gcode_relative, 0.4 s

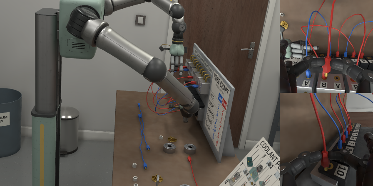R 605 48 90, 7 87 -48, -1 48 88, 8, tips 0 -16 129, 23 78 145, 0 9 129, -23 84 143. L 537 135 285, 3 -6 -100, 3 100 -5, 7, tips 0 15 128, 23 -79 145, 0 -9 130, -23 -78 145. Base. Camera 236 -1722 818, 6 94 -34, 100 -3 9

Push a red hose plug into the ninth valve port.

T1 G91 G1 X-0.3 Y54.6 Z-7.0 A0.0 B0.0 C0.0 S0.0
T2 G91 G1 X-0.1 Y0.6 Z0.0 A0.0 B0.0 C0.0 S0.0
